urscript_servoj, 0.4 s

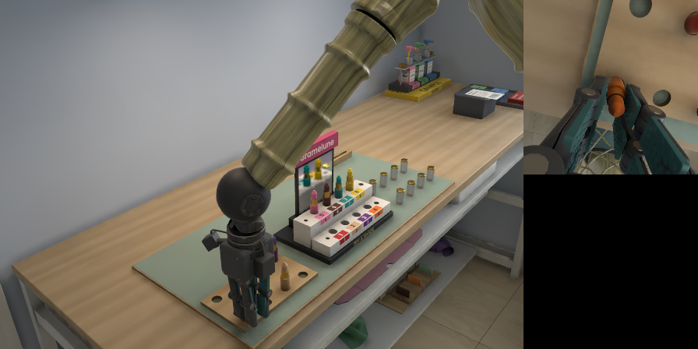R joints 139 -10 44 103 -31 -43 64, 599 206 908, 0 0 -100, 0 -100 0, 18. Torso joints 555. Base. Camera 82 685 1519, 63 -64 -44, -73 -68 -5
servoj([2.4179, -0.1783, 0.7601, 1.7992, -0.5495, -0.7579, 1.1201])
rq_move(214)
set_torso([0.555])
set_base([0.000, 0.000, 0.0000])

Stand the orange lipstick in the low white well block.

servoj([2.4332, -0.1668, 0.7671, 1.8032, -0.5422, -0.7722, 1.1141])
rq_move(255)
set_base([0.000, 0.000, 0.0001])
